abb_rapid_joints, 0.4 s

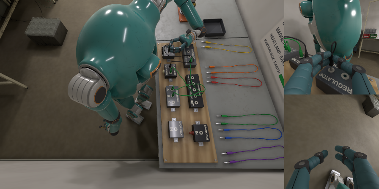R joints 22 -1 125 24 91 42 20, -128 -315 360, -67 7 -74, -38 82 43, 17, tips 0 -18 145, 12 16 146, -12 16 146. L joints -2 73 -19 103 145 -98 -34, 147 285 868, -50 -87 -3, -86 50 -5, 4, tips 0 11 145, 12 -9 146, -12 -12 147. Torso joints 452. Base. Camera 314 -301 1580, -22 29 -93, 87 50 -5
T_ROB_R: MoveAbsJ [21.6,-0.7,124.7,24.2,90.7,41.5,19.5], vmax, fine, tool0;
T_ROB_R: g_MoveTo 16.6;
T_ROB_R: Set_thumb [0.0,-17.6,145.4];
T_ROB_R: Set_index [11.5,16.2,146.5];
T_ROB_R: Set_middle [-11.5,16.2,146.5];
T_ROB_L: MoveAbsJ [-2.0,72.7,-18.8,102.6,145.4,-97.8,-33.7], vmax, fine, tool0;
T_ROB_L: g_MoveTo 4.4;
T_ROB_L: Set_thumb [0.0,11.0,144.8];
T_ROB_L: Set_index [11.5,-9.2,146.0];
T_ROB_L: Set_middle [-11.5,-11.8,146.9];
Set_torso [451.8];
Set_base [0.0,0.0,0.0];

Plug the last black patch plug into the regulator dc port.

T_ROB_R: MoveAbsJ [21.6,-0.7,124.7,24.3,90.8,41.5,19.4], vmax, fine, tool0;
T_ROB_R: g_MoveTo 16.7;
T_ROB_R: Set_thumb [0.0,-17.5,145.4];
T_ROB_R: Set_index [11.5,16.0,147.0];
T_ROB_R: Set_middle [-11.5,16.0,147.0];
T_ROB_L: MoveAbsJ [-2.5,73.2,-18.4,103.6,144.4,-96.5,-33.5], vmax, fine, tool0;
T_ROB_L: g_MoveTo 0.0;
T_ROB_L: Set_thumb [0.0,-2.4,138.7];
T_ROB_L: Set_index [11.5,0.8,141.8];
T_ROB_L: Set_middle [-11.5,0.3,142.2];
